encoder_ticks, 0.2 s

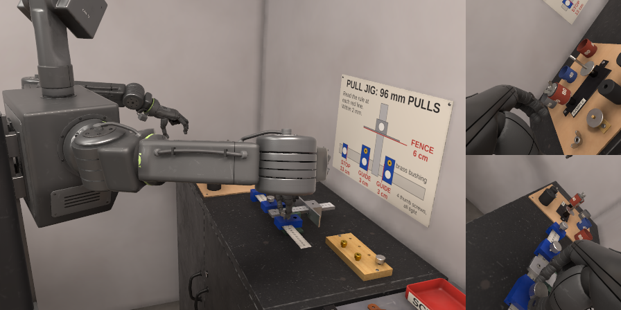R joints 99 54 -115 96 121 -41 -47, 527 -185 84, 3 0 -100, 31 95 1, 8, tips 10 24 105, 15 53 106, 6 37 59, -8 34 53, -17 33 48. L joints 99 90 -104 118 61 -37 18, 513 379 161, 32 12 -94, -90 36 -26, 53, tips 12 -6 104, 20 -72 105, 5 -72 106, -8 -34 56, -18 -33 50. Torso joints 767. Base. Camera -132 -867 561, 55 77 -33, 81 -58 2
3178,2660,742,3145,3419,1578,1509,8,10,24,105,15,53,106,6,37,59,-8,34,53,-17,33,48,3180,3067,869,3390,2746,1623,2251,53,12,-6,104,20,-72,105,5,-72,106,-8,-34,56,-18,-33,50,767,0,0,2048

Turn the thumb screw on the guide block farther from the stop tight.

3178,2661,742,3145,3419,1578,1509,0,15,30,104,13,48,105,6,37,58,-8,33,54,-17,33,48,3180,3067,869,3389,2747,1623,2251,53,12,-6,104,20,-72,105,5,-72,106,-8,-34,56,-18,-33,50,767,0,0,2048
